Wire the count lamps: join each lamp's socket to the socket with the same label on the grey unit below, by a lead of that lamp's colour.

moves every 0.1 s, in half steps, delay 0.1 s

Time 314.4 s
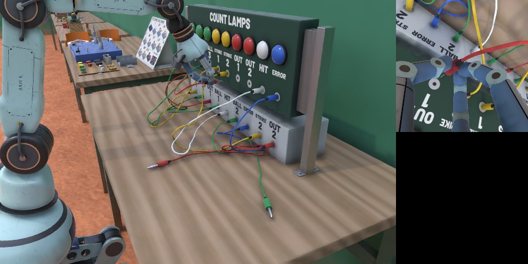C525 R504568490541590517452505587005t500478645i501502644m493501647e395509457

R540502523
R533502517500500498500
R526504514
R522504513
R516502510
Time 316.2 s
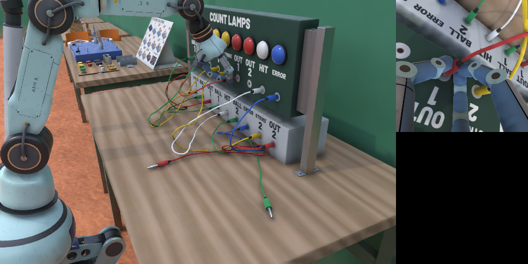C525 R518569497543588519451505587004t500479645i501502644m493501647e408514461

R511498504
R513500505
R513500507
R513502507
hold
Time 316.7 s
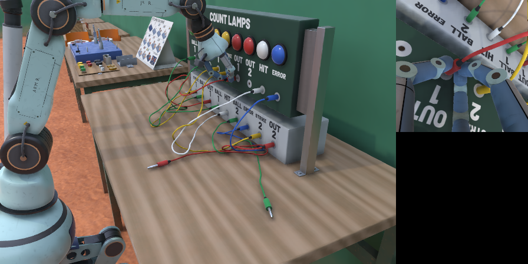C525 R519568498543588518452505587004t500479645i502502644m493501647e410514462

hold
R504502503t500527484i468481467m538481463
R500502500t500510496i487492491m515492490
R500500498t500499500i501500500m499500500
R501498496t500497500i503501500m498501500
R489498492t500496500i504502500m497502499
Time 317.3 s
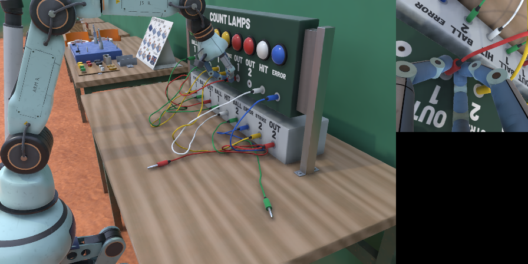C525 R519568498543588519451505587007t500478645i502503645m492502648e409514461

R477498485t500491500i517508500m488508498
R471496482t500492501i520510500m489508498
R474498486t500497501i515508501m491507499
R485500493t500504501i506503501m496504500
Rt500507501
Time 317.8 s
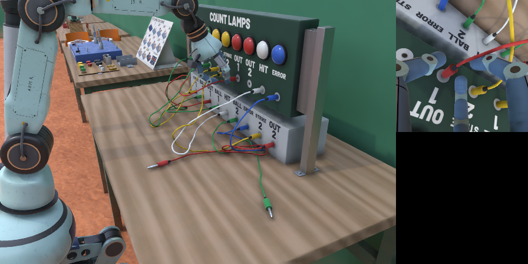C525 R514568494543588519451505587035t500468646i520512645m480510646e403512460

Rt500507500i499499501m500501500
Rt500504500
Rt500505500i497498500m504498500
Rt500504500i496498500
R502500502t500504500i496498500m504498500
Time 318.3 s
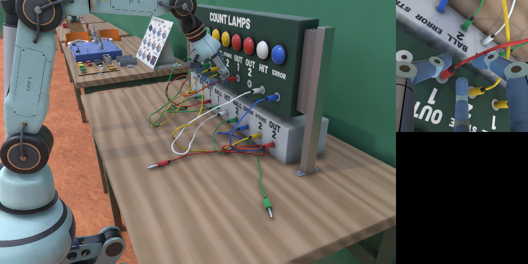C525 R513568494543588519451505587030t500477646i520512646m480511646e402511459

Rt500505500i496498500m504498500
R502500500i496497500m504498500
Rt500504500i496497500m504498500
Rt500504500i496497500m504498500
Rt500504500i496498500m504498500
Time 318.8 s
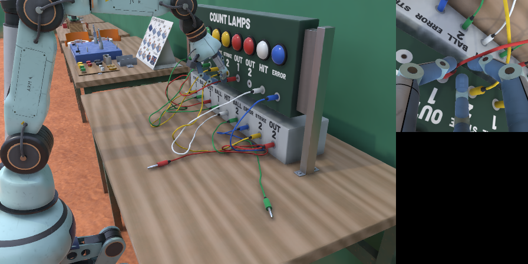C525 R514568494543588519451505587016t500484646i514508647m486508647e403512460

Rt500504500i496498500m504497500
R502500500t500505500i496497500m504497500
R505500503t500505500i495497500m504497500
R511500506t500506500i495497500m505498500
R516500510t500501499i494496499m505498500
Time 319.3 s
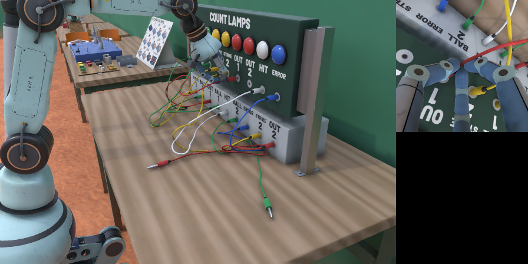C525 R514567494543588519451505587006t500488647i510506647m491505647e403512460

R524502513i493496499m505497500
R528504514i493495499m500499500
R528504514i490495497
R532506515t500508497i486493492m503495497
Ri486493491m504494497
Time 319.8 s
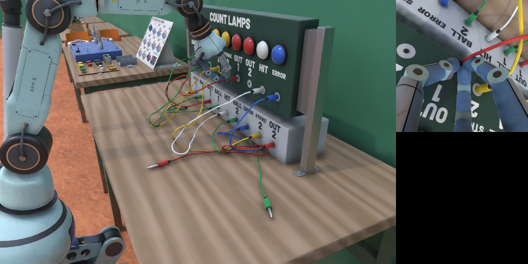C525 R518567496543588518451505587002t500488647i510505651m499504645e408514461

R515506507
Rt500508497i485493491m504493497
Rt500508496i484492490m505493496
Rm506493496
R507506506t500504497i490495492m500496498
R499506504t500494500i501502496m488503501
R496506501t500489500i509506497m481507502
